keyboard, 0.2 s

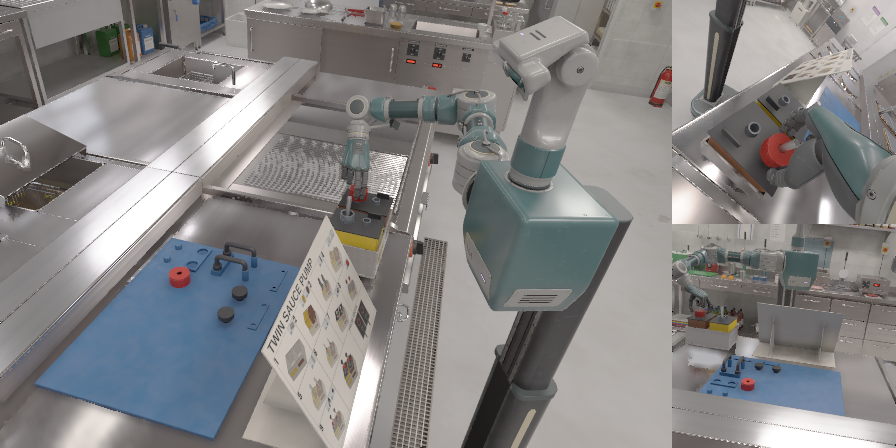R 123 714 1230, 0 100 0, -2 0 -100, 62, tips 15 8 124, 24 85 125, 7 85 125, -10 40 66, -21 39 60. Base. Camera 892, 5 57 82, 100 -8 0

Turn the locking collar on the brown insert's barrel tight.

> q23
